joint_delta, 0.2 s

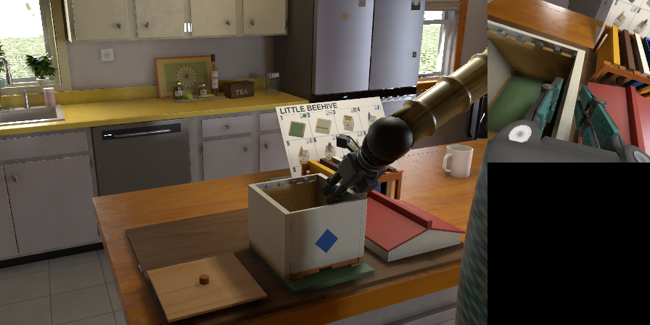R joints 116 35 57 132 49 69 109, 673 -62 154, 68 2 -73, 1 -100 -2, 32. Torso joints 770. Base. Camera -205 550 567, 88 -37 -30, -39 -92 -1

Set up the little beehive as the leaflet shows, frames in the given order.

R501503501501500498500504 B500500500
